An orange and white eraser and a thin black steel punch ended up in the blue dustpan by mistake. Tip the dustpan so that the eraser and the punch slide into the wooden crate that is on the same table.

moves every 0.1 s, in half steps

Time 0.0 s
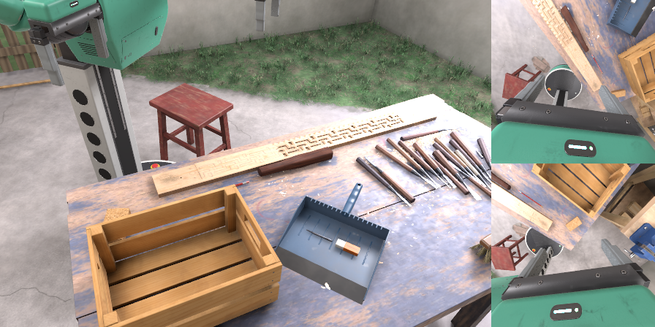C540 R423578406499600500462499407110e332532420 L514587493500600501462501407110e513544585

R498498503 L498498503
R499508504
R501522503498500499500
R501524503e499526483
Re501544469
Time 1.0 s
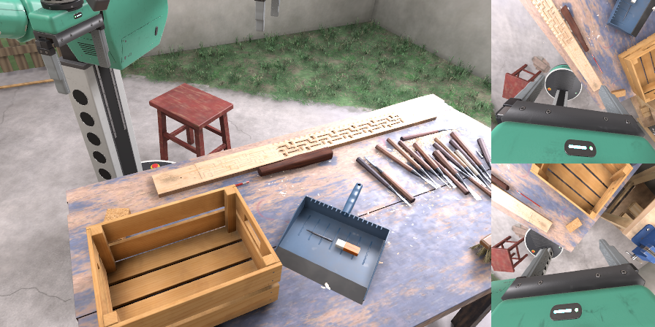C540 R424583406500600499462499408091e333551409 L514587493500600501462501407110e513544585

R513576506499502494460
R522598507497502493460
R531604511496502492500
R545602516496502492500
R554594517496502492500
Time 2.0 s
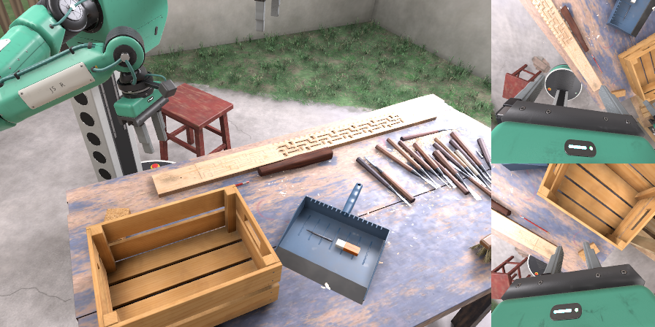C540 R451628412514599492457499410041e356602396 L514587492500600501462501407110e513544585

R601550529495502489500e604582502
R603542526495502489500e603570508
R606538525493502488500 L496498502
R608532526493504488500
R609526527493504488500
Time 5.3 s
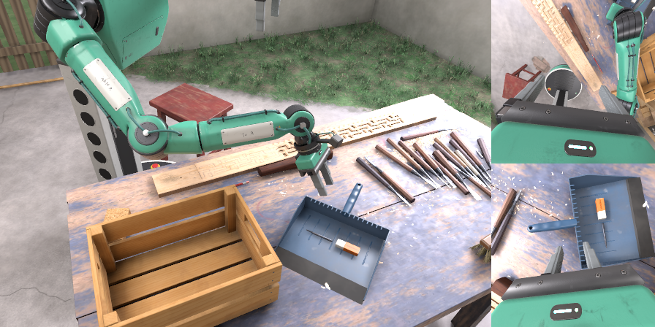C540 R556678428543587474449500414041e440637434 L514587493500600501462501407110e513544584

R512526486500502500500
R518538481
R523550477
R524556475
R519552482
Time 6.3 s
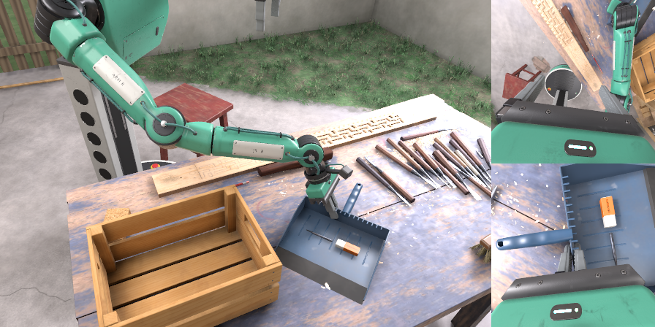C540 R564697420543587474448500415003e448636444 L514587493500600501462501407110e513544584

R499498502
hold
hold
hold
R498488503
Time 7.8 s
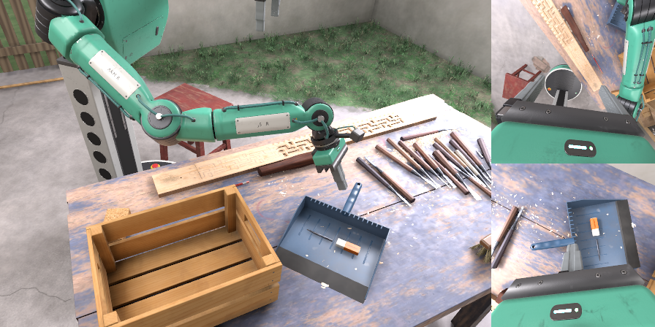C540 R564669421540587471448495415000e449628437 L514588493500600501462501407110e513544584

hold
hold
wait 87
R495502504500500500540
R495510504
R492522504501500498500
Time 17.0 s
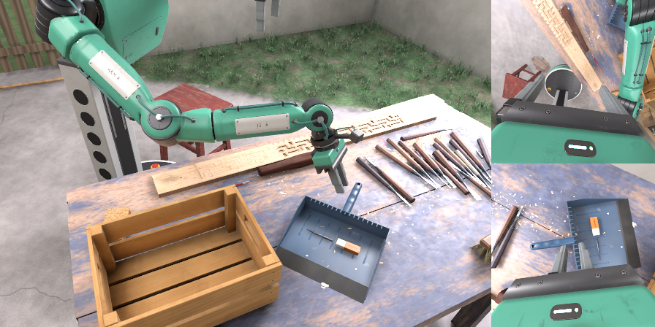C540 R564671421540587471448495415034e449628437 L514588493500600501462501407110e513544585

R491530506
R491542506502500497500
R493554507
R494568506504500498500
R498572503505498496500
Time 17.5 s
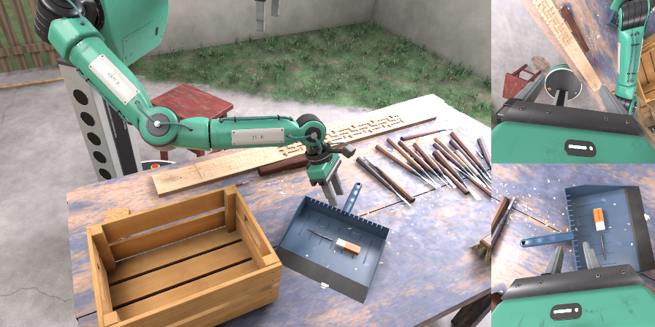C540 R563683422542587473448498414040e446634439 L514587493500600501462501407110e513544585

R502570501
R505558496
R505538496
R504522498500500500460
R502508501
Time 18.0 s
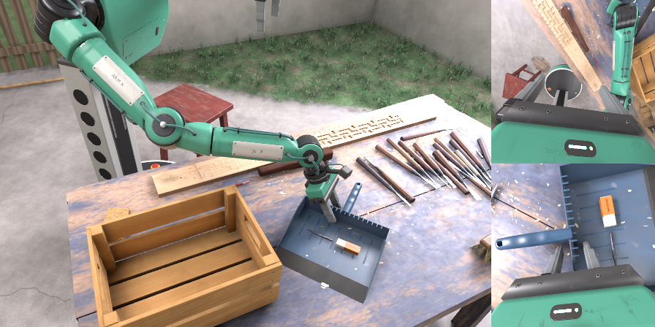C540 R564697421543587474449500414039e448637444 L514588493500600501462501407110e513544585

R499502502
hold
hold
hold
hold
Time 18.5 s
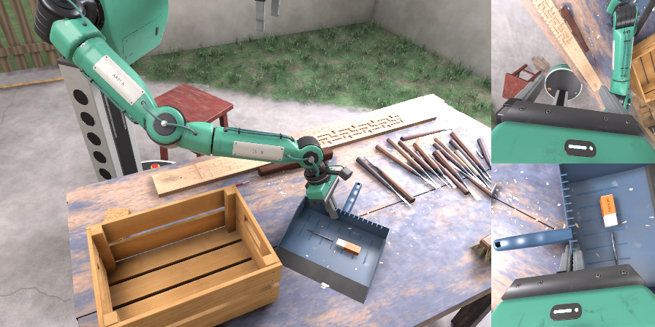C540 R564698421543587475449500414003e449637445 L514587493500600501462501407110e513544585

R499488502497500501500
R499478502
R499460502494500501500
R498446503
R498426503494500501500
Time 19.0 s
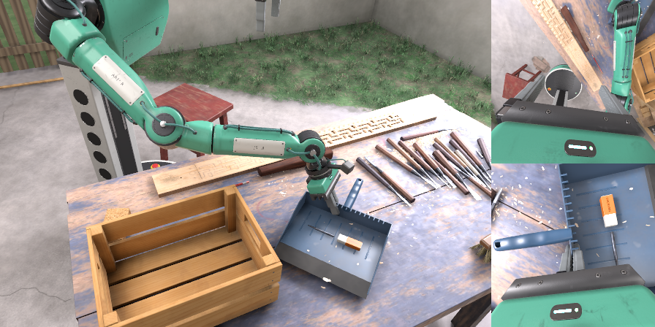C540 R564692421542587473449498414003e448636443 L514588493500600501462501407110e513544584

R499414502494500501500e507468478
R500404500496500502500e511462481
R499406502496500502500e512466486
R499420502496500502500e510472492
R498444503
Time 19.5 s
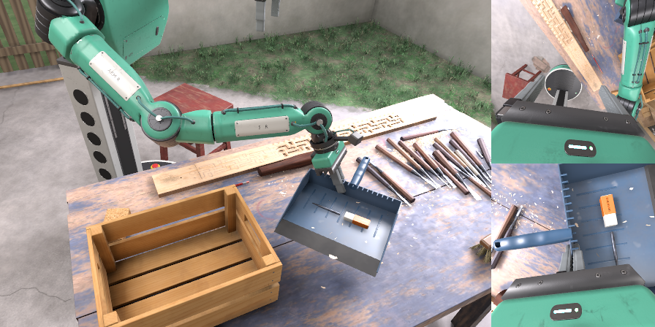C540 R564670421541587471448495414003e449628437 L514588493500600501462501407110e513544585

R499470502
hold
hold
R498494503
hold
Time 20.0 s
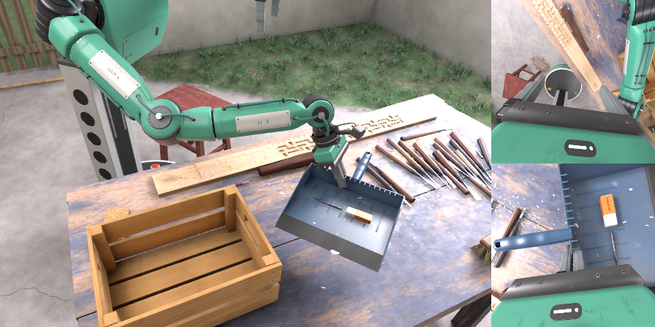C540 R564667421540587471448495414003e449627437 L514588493500600501462501407110e513544585

R496494502496500499500
hold
hold
R499496502
hold
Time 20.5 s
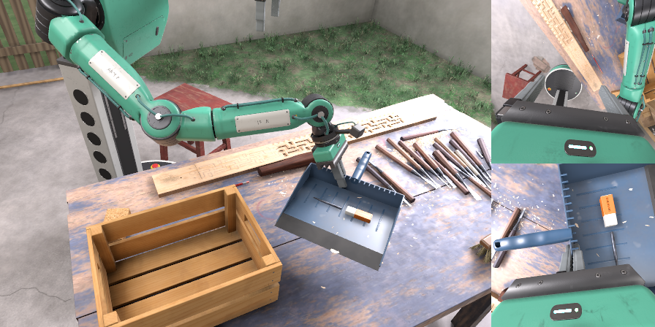C540 R564667421541586470448495414003e449627437 L514588493500600501462501407110e513544585

hold
R496478502
R492460502497498501500
R471440500497494501500
R445432499497488501500
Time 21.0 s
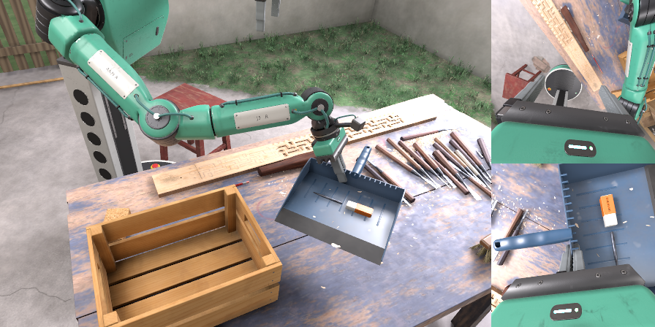C540 R562661421541586470450494414003e447626434 L515588493500600501462501407110e513544585

R420440497497484501500
R402454495499480502500
R394468494499478502500e407512433
R389476493500476500500e399510435
R389486493500476500500e396508443
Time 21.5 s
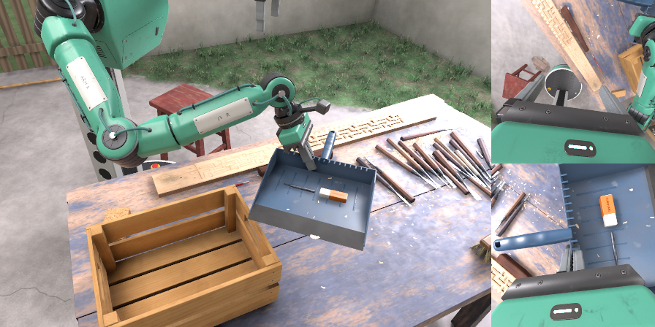C540 R538650419546586478466494406003e426630417 L514588493500600501462501407110e513544585

R387490492499476502500e395504449
R387492492499478502500e392498452
R386494491499478502500e387492456
R386498491499476502500e382484460
R386498491500476500500e379472465
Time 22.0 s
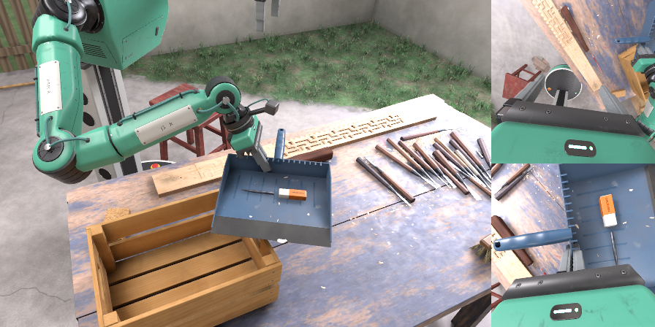C540 R513648417549586487484494401003e396628404 L514588493500600501462501407110e513544585

R387500489500476500500
R387500489498476499500
R387502489497478501500
R384502487499478502500
R386500487502476501500
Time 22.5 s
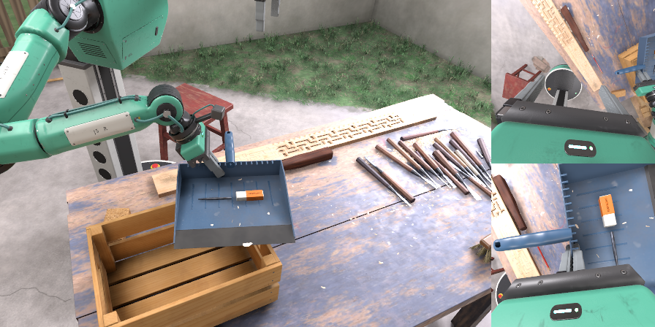C540 R484649414550586497506494400003e363613397 L514588493500600501462501407110e513544585

R386500484502476501500
R386500484502476501500
R386498484502476501500
R387498482504478501500e448326535
R393496477506480502500e454378539
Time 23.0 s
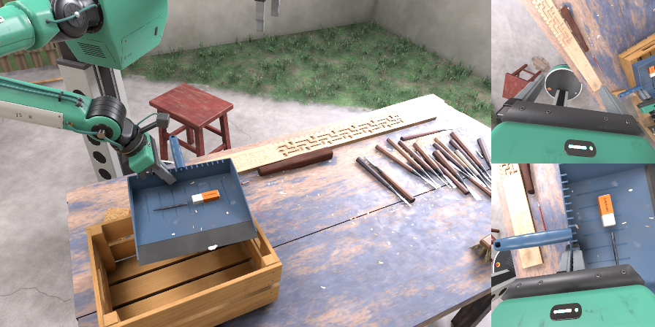C540 R453651409548587513530498405003e340569401 L514587493500600501462501407110e513544585

R419496470514484504500e471446526
R447496467522488510500
R479496469530494513500
R502490472533500512500
R511490476533502512500
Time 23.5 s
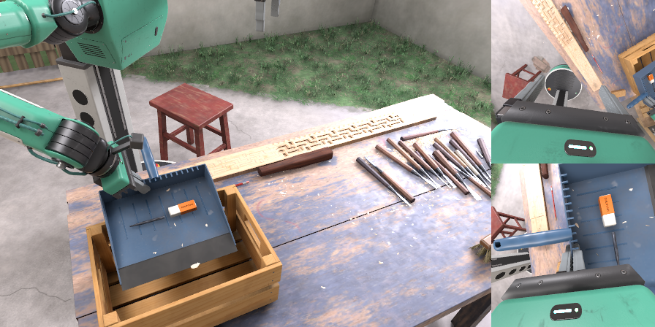C540 R442650401538585537538522410003e337568402 L514588492500600501462501407110e513544584

R511490476533500512500
R512494474533500512500
R513496470533502512500
R515500467533502512500
R517500463533500512500
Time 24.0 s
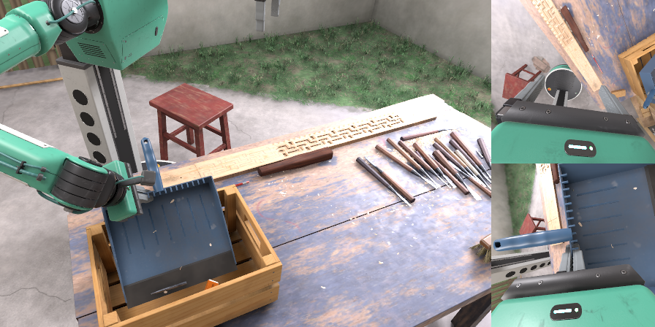C540 R445649393528574561532553422003e346590397 L514588493500600501462501407110e513544585

R517494463531500511500
R517484463529500510500
R514478468525500509500
R512480474521500509500
R509482482513500506500
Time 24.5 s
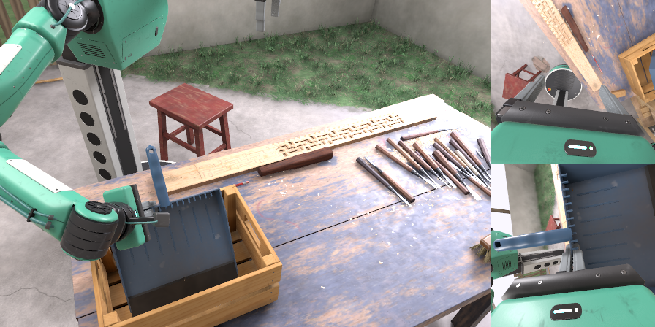C540 R449646384521558578525574438003e363608396 L514588493500600501462501407110e513544585

R507488490508500503500
R502492497504500501500
hold
hold
hold
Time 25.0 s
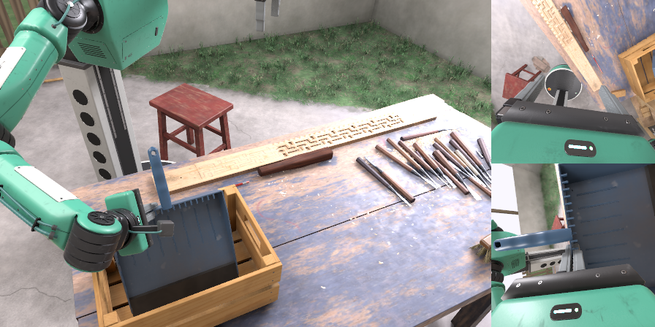C540 R450645382520555581524578442003e367610396 L514588493500600501462501407110e513544585

hold
hold
hold
hold
R494500508495500497500
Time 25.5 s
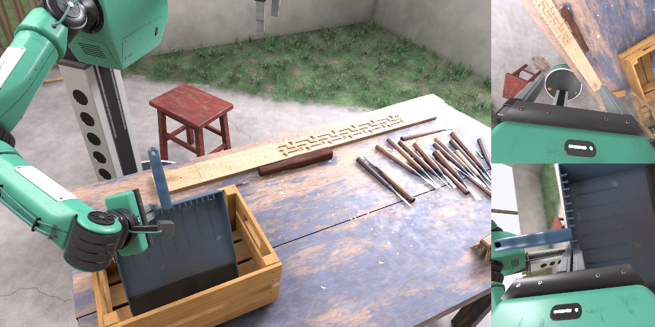C540 R450645382520555581524577441003e367610396 L514588493500600501462501407110e513544585

R489506519488500492500
R485514533479500488500
R480518544472500488500
R478510548467502485500
R478502548465502484500
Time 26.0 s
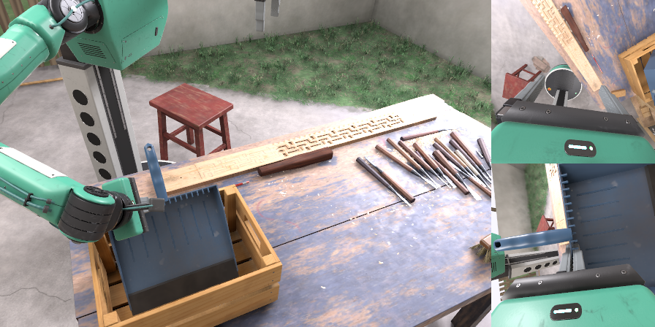C540 R447649390525568569530562428003e352599397 L514588493500600501462501407110e513544585

R481494543463500483500
R483492539464500486500
R484494535464500486500
R485498533464500486500
R487500530462500484500
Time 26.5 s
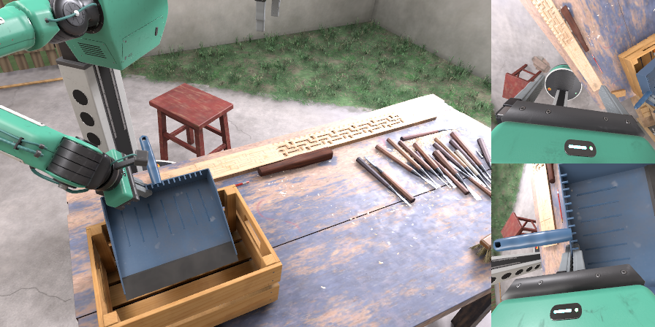C540 R443649399535581548536535414003e340571401 L514588493500600501462501407110e513544585

R488502528462500484500
R497500529464502486500
R515498532468506486500
R554494531478514490500
R588494530484520494500e537570467
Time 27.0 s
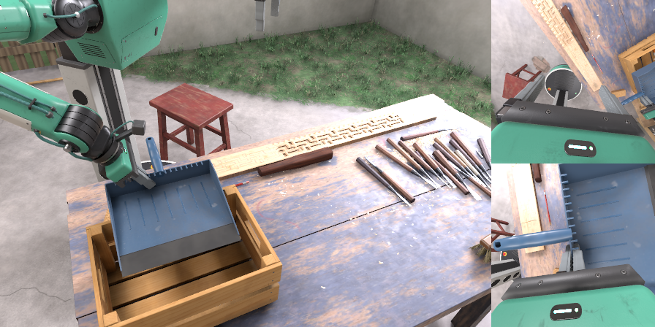C540 R446650407547586518534502406003e339559404 L514587493500600501462501407110e513544585

R598494522492520497500e534624460
R588494516495518497500
R579494512496518495500
R582492511495520497500e560716499
R589490514497520498500e593688509
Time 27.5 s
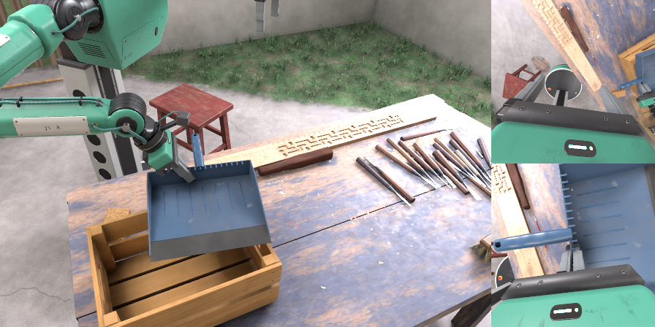C540 R469650411550586505516497401003e349602398 L514587492500600501462501407110e513544585

R600490519497520498500
R609492520497520498500
R615492519497522501500
R615490519497522501500
R613490518497522498500
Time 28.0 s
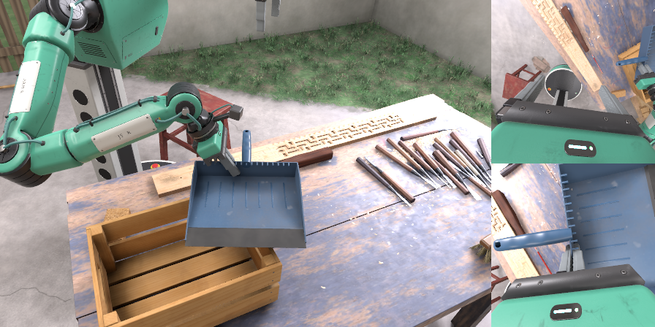C540 R497649415550587494496496400003e382630403 L515588493500600501462501407110e513544585

R611492517497522498500
R613494515498524499500
R614496513497524501500
R612498512496522499500
R612502512497522498500
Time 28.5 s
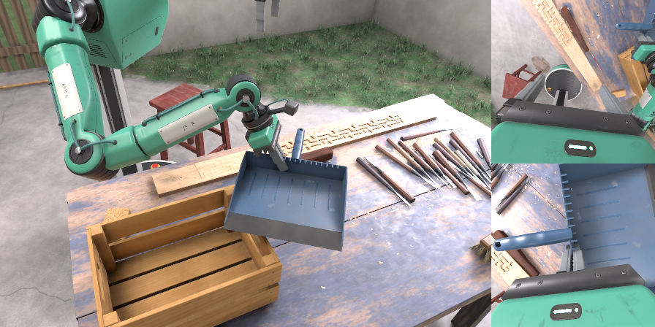C540 R526649418547587483474495403003e415635414 L514588493500600501462501407110e513544585

R609506513498522499500
R608510512498522499500
R607518509496522499500
R605530508496522499500
R589550507497518498500
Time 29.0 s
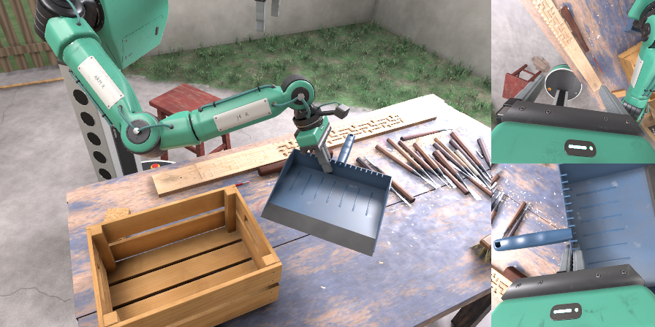C540 R555654420543587474455495411003e442630431 L514588493500600501462501407110e513544584

R566574506498514499500
R537594503498508499500
R513606499499504497500e513520531
R497608498499500497500e501528520
R494602498501500498500e500524522
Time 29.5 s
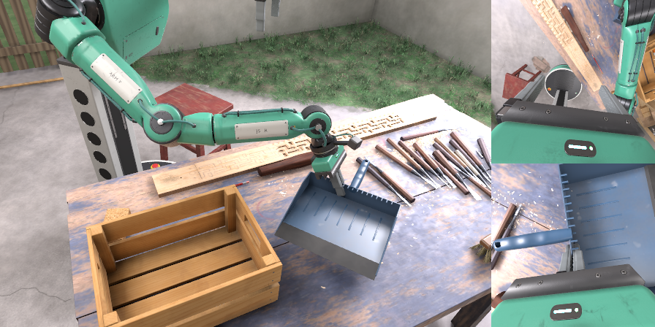C540 R565678421542586472448497414003e449633441 L514588493500600501462501407110e513544585

R496584499501500498500
R496568499501500498500
R496548499501498498500
R494534501501500498500
R496520499
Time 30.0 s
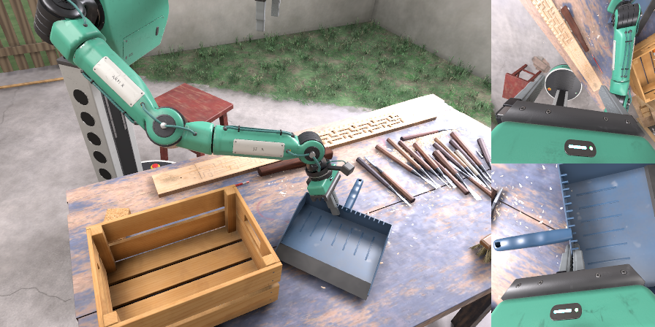C540 R564695421543587475449500414003e448637445 L514588493500600501462501407110e513544585

R497510501498500499500
R499502502
hold
hold
hold
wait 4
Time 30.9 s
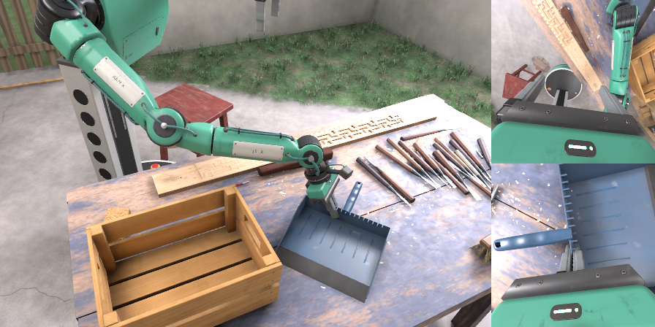C540 R565697421543586475449501414003e449638446 L514588493500600501462501407110e513544584

R497496501500500500537
hold
hold
hold
R496496502
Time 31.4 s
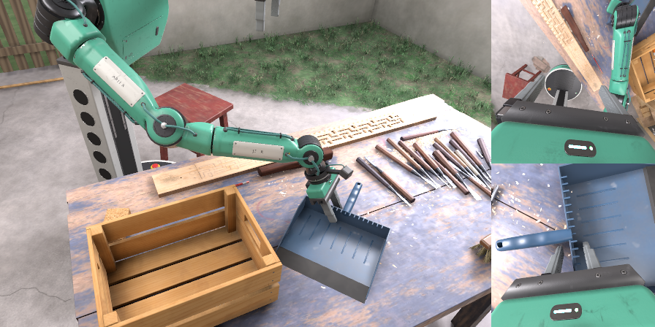C540 R565697421543587475449501414040e449638446 L514588493500600501462501407110e513544585

R492490504
R487480506499500502500
R483460508
R479436513
R476416515
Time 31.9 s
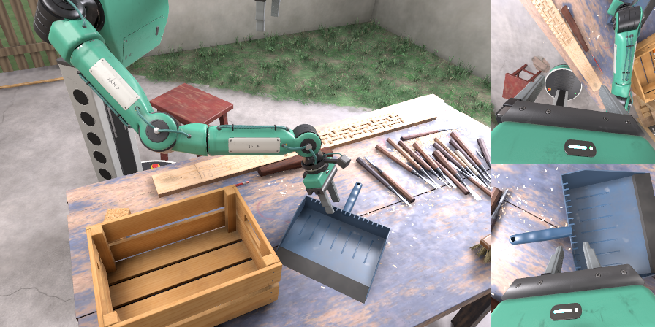C540 R561687423543587474449500414040e445639442 L514588493500600501462501407110e513544584

R474404517500500500540
R476400515500500500540
R478402514500500500540e496476473
R482414512500500500539
R486430510
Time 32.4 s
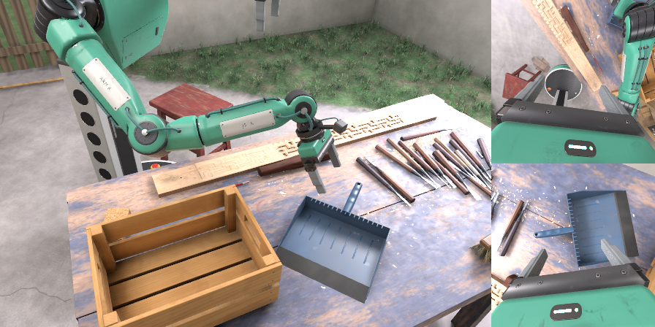C540 R555664426543586474449500414110e441636434 L514587493500600501462501407110e513544584

R492452509
R494468506
R498482503
hold
hold
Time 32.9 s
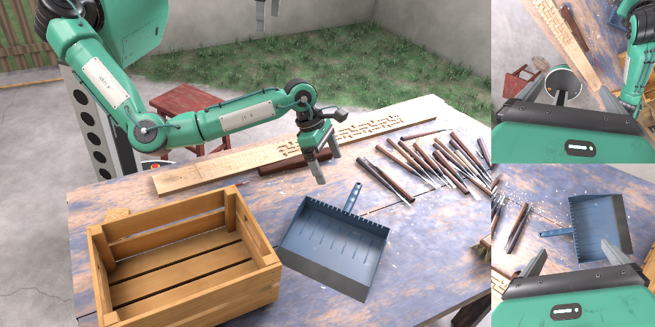C540 R555658426543587474449500414110e441634433 L514588493500600501462501407110e513544584

hold
hold
hold
R498498503
hold
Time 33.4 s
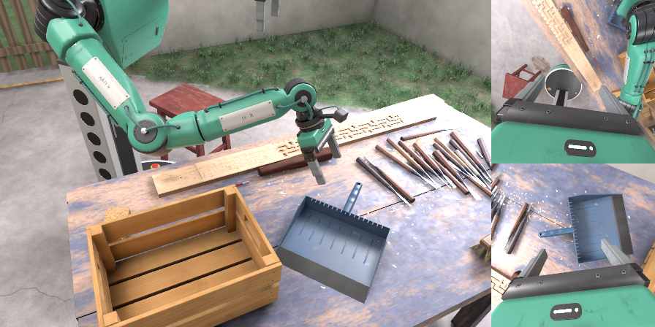C540 R555658427543587474449500414110e441634433 L514588493500600501462501407110e513544584

hold
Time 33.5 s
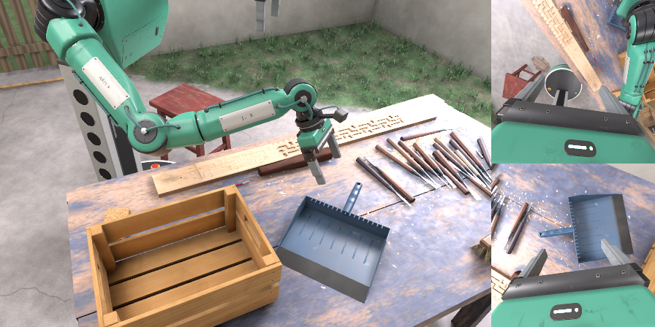C540 R555658427543587474449500414110e441634433 L514588493500600501462501407110e513544584

R499498502
hold
hold
hold
hold
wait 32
done
